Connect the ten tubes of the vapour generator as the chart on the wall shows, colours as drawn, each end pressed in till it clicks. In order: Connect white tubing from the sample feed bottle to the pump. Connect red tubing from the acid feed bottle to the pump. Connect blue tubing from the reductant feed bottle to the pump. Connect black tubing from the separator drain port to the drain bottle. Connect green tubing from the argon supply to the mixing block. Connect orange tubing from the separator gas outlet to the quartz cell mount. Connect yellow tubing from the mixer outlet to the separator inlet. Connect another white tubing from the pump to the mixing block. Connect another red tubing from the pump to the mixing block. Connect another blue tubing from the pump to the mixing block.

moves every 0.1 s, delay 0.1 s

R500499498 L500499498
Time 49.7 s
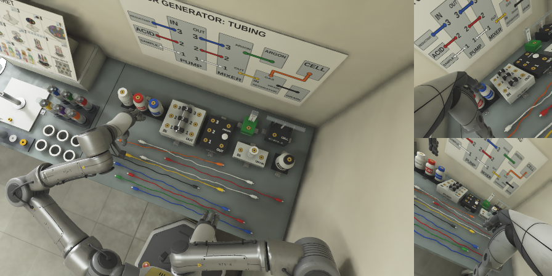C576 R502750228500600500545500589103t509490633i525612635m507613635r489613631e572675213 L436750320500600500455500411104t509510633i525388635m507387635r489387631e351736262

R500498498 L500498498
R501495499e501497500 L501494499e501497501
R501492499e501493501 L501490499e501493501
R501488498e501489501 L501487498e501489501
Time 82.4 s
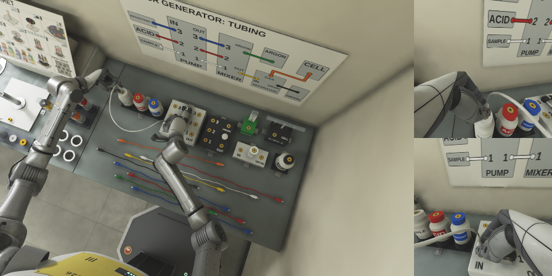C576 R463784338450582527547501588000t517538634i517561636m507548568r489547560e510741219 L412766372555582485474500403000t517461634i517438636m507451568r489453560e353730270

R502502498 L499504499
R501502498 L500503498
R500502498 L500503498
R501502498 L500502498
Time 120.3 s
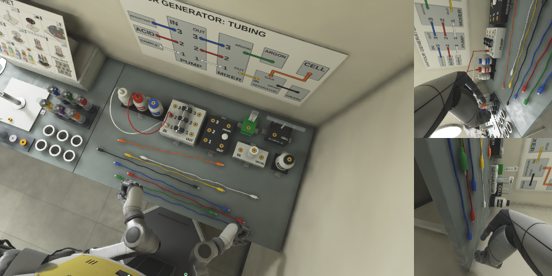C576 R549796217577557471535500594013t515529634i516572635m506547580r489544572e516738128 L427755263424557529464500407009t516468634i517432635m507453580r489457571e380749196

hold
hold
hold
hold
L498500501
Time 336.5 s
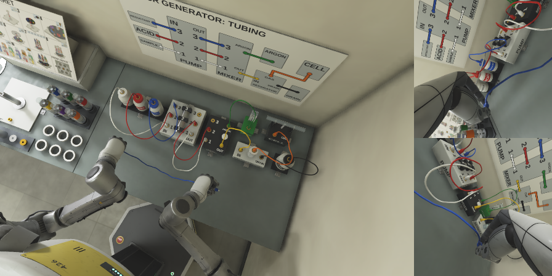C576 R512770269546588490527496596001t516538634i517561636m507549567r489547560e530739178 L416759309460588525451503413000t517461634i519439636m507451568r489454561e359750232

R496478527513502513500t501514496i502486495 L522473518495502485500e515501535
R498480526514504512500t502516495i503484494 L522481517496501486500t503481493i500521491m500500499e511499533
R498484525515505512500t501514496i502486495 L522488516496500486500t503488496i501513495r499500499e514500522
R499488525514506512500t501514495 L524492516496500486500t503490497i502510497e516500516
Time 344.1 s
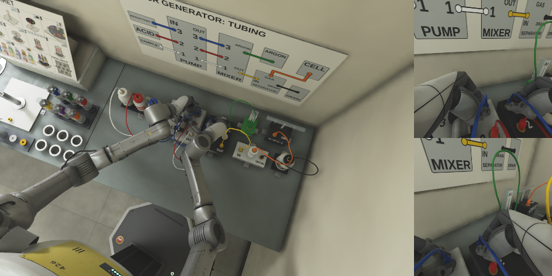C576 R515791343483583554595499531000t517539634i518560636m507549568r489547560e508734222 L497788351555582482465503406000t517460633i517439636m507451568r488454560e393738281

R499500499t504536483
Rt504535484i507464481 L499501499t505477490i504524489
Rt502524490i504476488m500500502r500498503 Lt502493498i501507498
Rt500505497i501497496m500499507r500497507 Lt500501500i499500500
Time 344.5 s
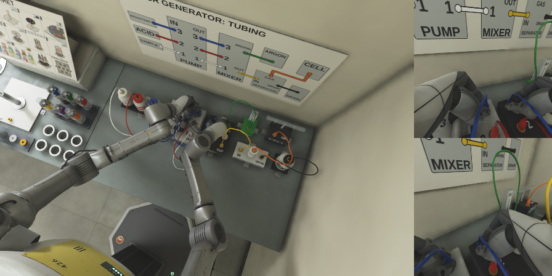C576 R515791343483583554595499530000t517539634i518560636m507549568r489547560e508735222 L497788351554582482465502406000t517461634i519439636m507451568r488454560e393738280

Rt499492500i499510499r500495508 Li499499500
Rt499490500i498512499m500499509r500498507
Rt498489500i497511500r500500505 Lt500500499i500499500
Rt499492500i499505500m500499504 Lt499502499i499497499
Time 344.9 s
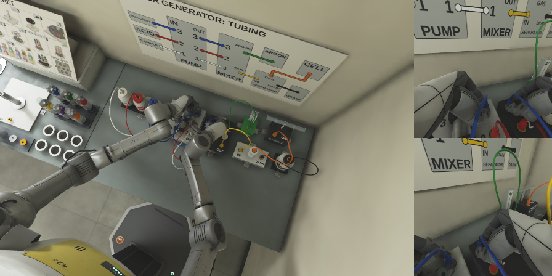C576 R515792343483583553595500530010t515532634i517570635m507547577r489542569e508735222 L497789352554582482465502406002t516463634i518437636m507451568r488454560e393738280

Rt500498500i500500501m500500502 Lt499507500i499492499m500500502r500501503
Rt500501500 Lt498509500i498490499m500502507r501502507
Rt500503500i500499500 Lt499506501i499494500m500501505r501503507
Lt500502501m500503505r501502507
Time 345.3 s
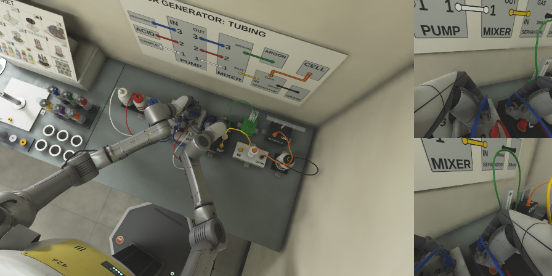C576 R515791343483583553595500530015t515528634i516572636m507547580r489543571e508735222 L497789352554582482465502406013t515470634i516429635m507453572r489455565e393738280

Lm500502504
Lm500501504r500500503
hold
Lm500499502r500500502
hold
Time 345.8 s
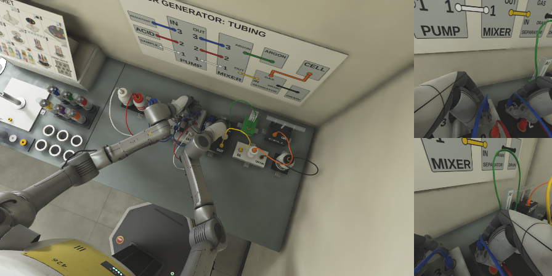C576 R515791343483583553595500530013t515530634i516572635m507547580r489543571e508735222 L497789352554582482465502406013t515471634i516428635m507454578r490457571e393738280

Lm500499502
R500497497 L498498499r499499501
R502487491 L493489501
R504476486 L488478503
R503463483e517502485 L487467501r500500499
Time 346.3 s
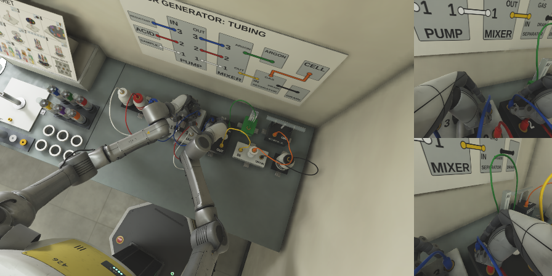C576 R516786340483583553595500530013t515530634i516572635m507547580r489543571e510736218 L494784353554582482466502406014t515471634i516428635m507454579r489456572e389738281

R501454484500499499500t500497500i500503500e518499488 L487460497t500502500i500498500
R500449487499499499500t499493500i500507500e521495495 L490457492500500501500t499506500i500495500
R498449487498498499500t499492500i500508500e521493499 L491459486501500502500t499508500i500492500
R496451482498497499500e518494496 L488467475501500503500
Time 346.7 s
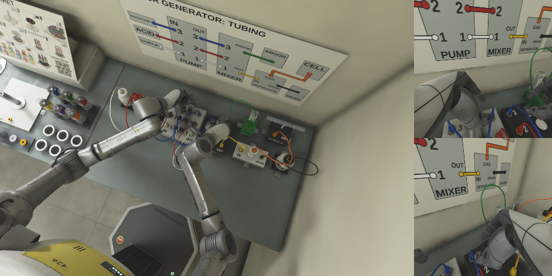C576 R516766334484584552595499532022t514524634i517578635m507547581r489543571e519735214 L489767350553583483466503406021t514476635i516423635m507453580r489456571e382738282

R494456473498497498500e514497490 L483476464501501504500
R491468461496495497500e513502481 L479483458501501505500
R489479453495494496500e513504474 L478487456502500506500
R489485449495493496500e512504471 L478490456502500506500
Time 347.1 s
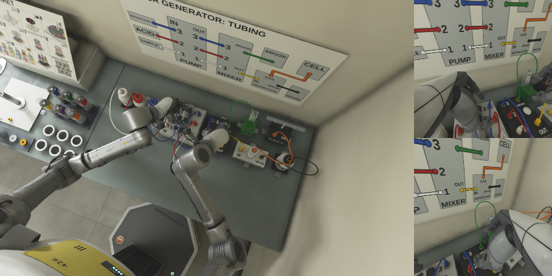C576 R512751319484587548592496538026t514522634i517580635m507547580r489543571e525736205 L480759333548587486466503406026t514479634i516420635m507453580r489456571e373742275

R490487449495493496500e512504471 L479491457501501506500
R490487450495494496500e511503473 L480492458501501505500
R490488454495494496500e509501475 L480492460501501505500
R491489460496495496500e508499479 L482492465500500505500
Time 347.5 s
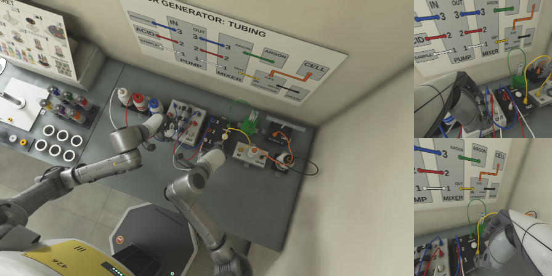C576 R508746297485590541588493547026t514522634i517580635m507547580r489543571e530737192 L471755316541590488466503406026t514479634i516420635m507453580r489456571e366745266

R492492468496496497500 L487494472500500504500
R496495482 L494497485
L498500495500501501500
hold
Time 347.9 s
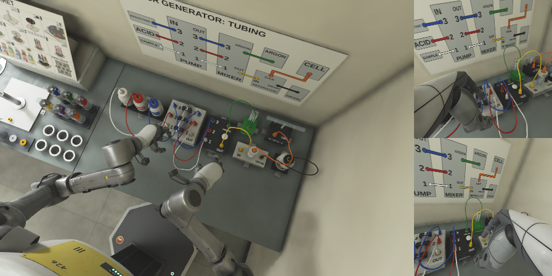C576 R507743288486592537586492550026t514522634i517580635m507547581r489543571e531737188 L467753309538592488466502406026t514479634i516420635m507453580r489456571e364746262

R499500500
hold
hold
R498499498 L499498498
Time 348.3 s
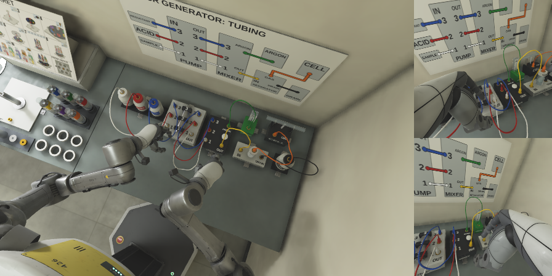C576 R507743289486592537586493550026t514522634i517580635m507547580r489543571e531737188 L467753309538592488465502406026t514479634i516420635m507453580r489456571e364746262

L499499498
hold
hold
hold
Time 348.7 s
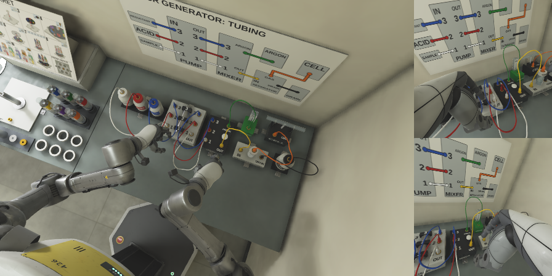C576 R506744288486592537586493550026t514522634i517580635m507547581r489543571e531737188 L467753309538592488465502406026t514479634i516420635m507453580r489456571e364746262

hold
hold
hold
hold
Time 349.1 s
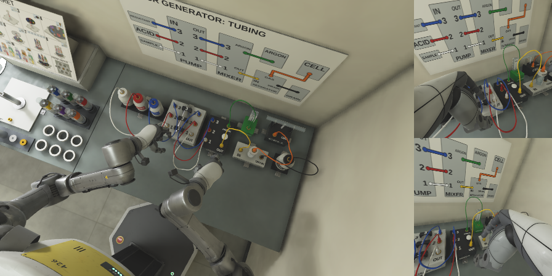C576 R506744288486592537586493550026t514522634i517580635m507547581r489543571e531737188 L467753308538592488465502406026t514479634i516420635m507453580r489456571e364746262

hold
hold
hold
hold
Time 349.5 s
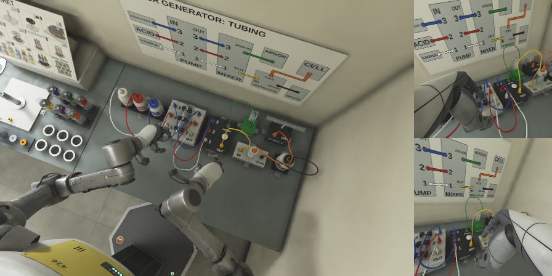C576 R506744288486592537586493550026t514522634i517580635m507547581r489543571e531737188 L467753309538592488465502406026t514479634i516420635m507453580r489456571e364746262

done
